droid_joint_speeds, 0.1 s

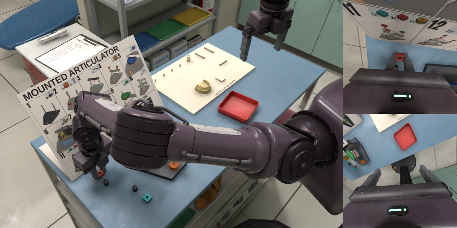R joints 150 3 -104 89 -83 60 172, 373 48 325, 0 0 -100, 0 -100 0, 110. L joints -23 117 -8 90 -56 24 127, 399 563 13, 0 0 -100, 43 -90 0, 21. Torso joints 694. Base. Camera -145 595 791, 62 -32 -72, -44 -90 1

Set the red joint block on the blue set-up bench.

[0.00, 0.00, 0.00, 0.00, 0.00, 0.00, 0.00, 0.00, 0.00, 0.00, 0.00, 0.00, 0.00, 0.00, 0.00, 0.64, 0.000, 0.000, 0.000, 0.00]
